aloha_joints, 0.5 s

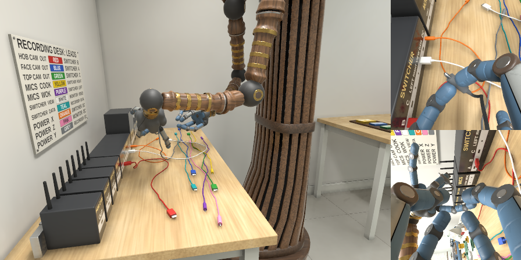R joints -62 -36 7 107 -105 -26 -18, 438 -2 175, 85 50 -15, -46 56 -69, 31, tips 0 -26 179, 25 0 179, 0 25 179, -25 0 179. L joints -6 5 20 91 55 -100 39, 593 111 180, 9 -82 -56, -74 -43 51, 5, tips 0 12 163, 115 0 177, 0 -13 163, -116 0 176. Torso joints 600. Base. Camera 535 1170 436, -14 -96 -25, -99 15 -3
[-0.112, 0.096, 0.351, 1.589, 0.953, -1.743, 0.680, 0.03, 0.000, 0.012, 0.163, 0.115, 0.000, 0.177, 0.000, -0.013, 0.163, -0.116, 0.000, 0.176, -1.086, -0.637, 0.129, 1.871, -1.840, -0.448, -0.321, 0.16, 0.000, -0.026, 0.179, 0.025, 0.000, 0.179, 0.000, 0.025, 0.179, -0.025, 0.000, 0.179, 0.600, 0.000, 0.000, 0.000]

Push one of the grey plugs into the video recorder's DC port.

[-0.149, 0.071, 0.275, 1.693, 0.718, -1.821, 0.504, 0.00, 0.000, 0.006, 0.158, 0.115, 0.000, 0.177, 0.000, -0.003, 0.156, -0.116, 0.000, 0.176, -1.085, -0.637, 0.129, 1.871, -1.838, -0.447, -0.322, 0.16, 0.000, -0.026, 0.179, 0.025, 0.001, 0.179, 0.000, 0.026, 0.179, -0.025, 0.000, 0.179, 0.600, 0.000, 0.000, -0.001]
